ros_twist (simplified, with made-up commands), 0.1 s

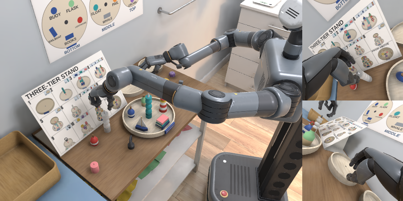R 672 -137 65, 45 18 -88, 81 34 48, 24, tips 17 27 124, 25 67 124, 6 67 125, -13 40 67. L 771 230 161, 0 0 -100, -97 26 0, 40, tips 17 -19 124, 26 -75 125, 6 -75 125, -13 -41 66. Base. Camera 393 1018 970, 16 -72 -68, -98 -21 0

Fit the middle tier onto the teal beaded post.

right_twist: {linear: {x: -0.004, y: -0.001, z: -0.051}, angular: {x: 0.00, y: 0.00, z: 0.00}}
right_gripper: {position: 0.024}
right_thumb: {thumb_x: 0.000, thumb_y: 0.000, thumb_z: 0.000}
right_index: {index_x: 0.000, index_y: 0.000, index_z: 0.000}
right_middle: {middle_x: 0.000, middle_y: 0.000, middle_z: 0.000}
right_ring: {ring_x: 0.000, ring_y: 0.000, ring_z: 0.000}
left_twist: {linear: {x: 0.000, y: 0.000, z: 0.000}, angular: {x: 0.00, y: 0.00, z: 0.00}}
left_gripper: {position: 0.040}
left_thumb: {thumb_x: 0.000, thumb_y: 0.000, thumb_z: 0.000}
left_index: {index_x: 0.000, index_y: 0.000, index_z: 0.000}
left_middle: {middle_x: 0.000, middle_y: 0.000, middle_z: 0.000}
left_ring: {ring_x: 0.000, ring_y: 0.000, ring_z: 0.000}
cmd_vel: {linear: {x: 0.000, y: 0.000}, angular: {z: 0.00}}
